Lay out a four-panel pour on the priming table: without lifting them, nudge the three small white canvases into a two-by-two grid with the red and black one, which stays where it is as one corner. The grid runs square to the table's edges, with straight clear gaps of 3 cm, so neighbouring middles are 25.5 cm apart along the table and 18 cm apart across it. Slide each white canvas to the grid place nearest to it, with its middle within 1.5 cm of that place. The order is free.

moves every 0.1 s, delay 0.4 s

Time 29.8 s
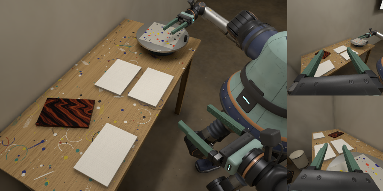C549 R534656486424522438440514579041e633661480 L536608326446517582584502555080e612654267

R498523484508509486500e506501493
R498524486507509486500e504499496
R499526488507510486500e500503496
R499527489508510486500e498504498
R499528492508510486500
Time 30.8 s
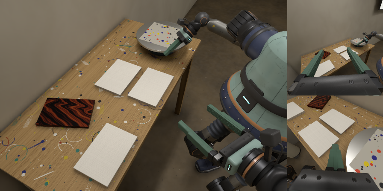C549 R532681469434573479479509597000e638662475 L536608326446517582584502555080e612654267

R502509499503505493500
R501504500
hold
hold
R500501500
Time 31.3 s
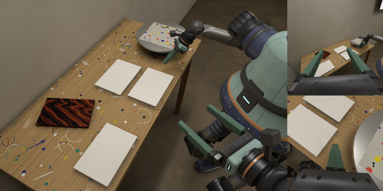C549 R533691468448585496493500600000e630663480 L536608326446517582584502555080e612654267

R500510499
R499520497
R496522493
R493518489
R492510486
R492503484
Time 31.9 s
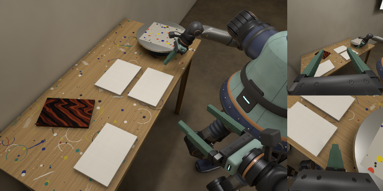C549 R533695468449586496493500600000e631664479 L536608326446517582584502555080e612654267

R490500482501500500500
R489500481
R489500480
R489499480
R488499480
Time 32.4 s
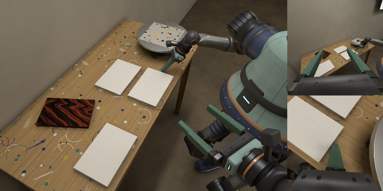C549 R529701461449586496493500600000e626668477 L536608326446517582584502555080e612654267

R489500481
R492500485
R494500489
hold
hold
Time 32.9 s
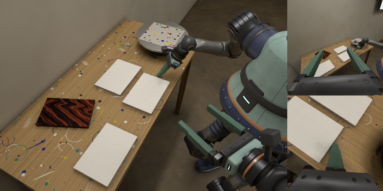C549 R523701450449586497493499600000e615674475 L536608326446517582584502555080e612654267

R500500500
hold
R500500501
R498496505
R496491511502500500500
R493484518507498499500
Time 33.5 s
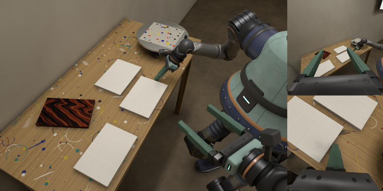C549 R521701446449586497493500600000e612675474 L536608326446517582584502555080e612654267

R491479524511497499500
R487478528513496498500
R483480530513496498500
R476484533514496498500e471476527
R470489534513496498500e471470529
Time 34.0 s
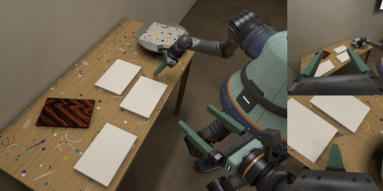C549 R518695454449586503491491599000e607672480 L536608326446517582584502555080e612654267

R467494534513495498500e473473523
R466498534513495498500
R469503532514496498500
R472505530514496499500
R479507523511496499500
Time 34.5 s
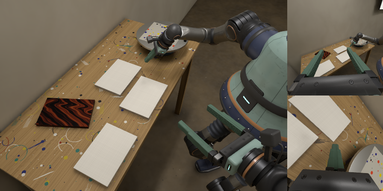C549 R504688471452585520482468593000e591660492 L536608326446517582584502555080e612654267

R486507516508497499500
R493504508505498500500
R498501502
hold
hold
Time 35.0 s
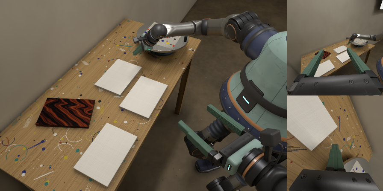C549 R491691485452581535474449582000e582652496 L536608326446517582584502555080e612654267

R500511498
R499521495
R496523491
R494518487e491504494
R492510484e486498497
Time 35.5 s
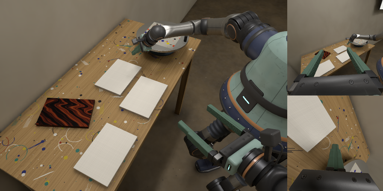C549 R490692485451580536474448581000e582653496 L536608326446517582584502555080e612654267

R491502483e484498496
R490500482e483500494
R489501480e481499494
R488500479499501500500e480498493
R489500480e481499492
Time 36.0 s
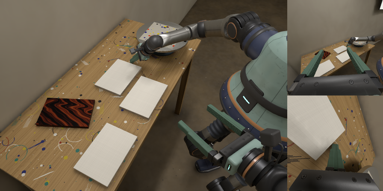C549 R487700478451580536474447581000e577654493 L536608326446517582584502555080e612654267

R491500484500500500500e486499493
R494500489e490499495
R497500495
R499500498
hold
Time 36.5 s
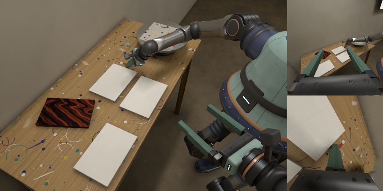C549 R482700467452580536474448581000e567654489 L536608326446517582584502555080e612654267

R500500500
L499501500500500500460
R502496504 L492509499497498499460
R505490507 L483518497494495498460
R510481509 L473527496492493497460
R515473508500500500540 L467535495492492497460
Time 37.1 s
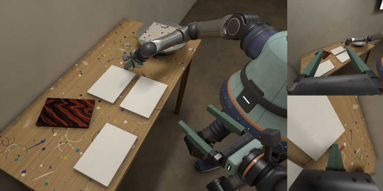C549 R481700466452580536474448581000e566654488 L536608326446517582584502555080e612654267

R522468504500500500540 L464539495491492497460
R528466499500500500540 L463540494491492497460
R531471494500500499540 L463539494491492497466
R532478492500500499540 L462539494490492496500
R527486493500500500540 L462540494490492496500
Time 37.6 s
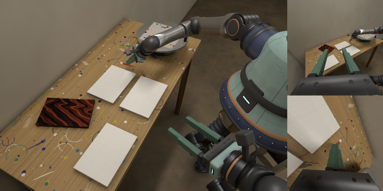C549 R486691470451580536474448581008e570645496 L524622324439528574578505563039e610654268

R520492495500500500540 L462539494491492497500
R511497497500500500532 L462540493491491497500e483504515
L463539493490491497500e481503516
L462539494490491497500
L463539493491492497500
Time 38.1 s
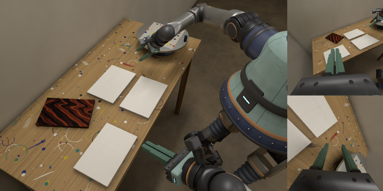C549 R501678467451580535474448581053e575636501 L503643321432544558569512571000e602655273

L463538493491492497500
L463538493491491497500
L463537494491491497500
L463537494491492497500
L465534493491492497500
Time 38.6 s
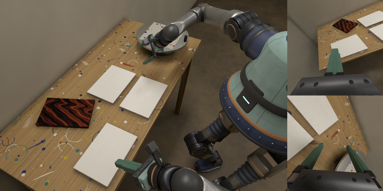C549 R503678467451580535474448581080e576637501 L483665317428557539559521578000e591655282

L467531494491492497500
L473524495492493497500
L482516496494494498500
L491508498497496499500
hold
